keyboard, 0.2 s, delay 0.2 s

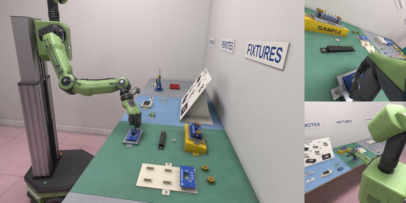R -69 439 913, 2 100 -4, 49 -5 -87, 2, tips 18 33 106, 18 56 108, 6 44 69, -10 42 61. Base. Camera 475, 1 31 95, 100 -4 0

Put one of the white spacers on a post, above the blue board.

> f9 q1 x2
